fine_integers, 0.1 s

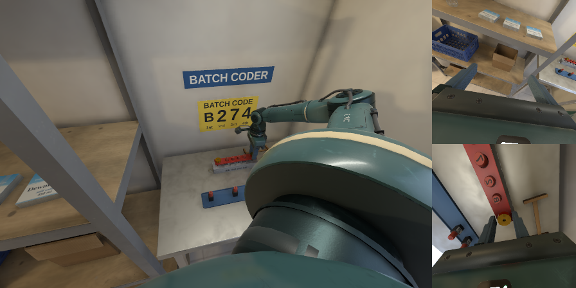R 323 -613 73, -1 0 -100, 74 -68 0, 34. L 283 373 352, 76 -41 -49, -47 -88 2, 110. Base. Head -49 39. Camera 86 -65 595, 51 -59 -63, -75 -66 0
32311,-61260,7306,-28731,-12653,80,3421,28259,37293,35162,24435,-5899,14129,11000,0,0,0,-8526,6799

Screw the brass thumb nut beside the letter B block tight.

32330,-61249,7289,-27970,-14262,82,3421,28261,37302,35165,24436,-5896,14132,11000,-19,1,-2,-8513,6799
